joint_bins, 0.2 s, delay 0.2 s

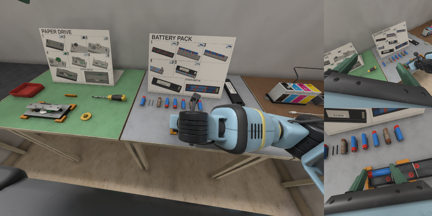R joints 103 23 -85 124 -143 102 92, 487 -49 40, 62 0 -78, 1 -100 1, 64. L joints 35 116 53 129 -72 64 21, 396 241 452, 83 -27 -50, -48 -79 -38, 110. Torso joints 353. Base. Camera 210 9 430, 65 8 -75, 12 -99 0

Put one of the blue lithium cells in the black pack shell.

131 128 123 127 128 124 131 172 128 128 128 128 128 128 128 255 128 128 128 128
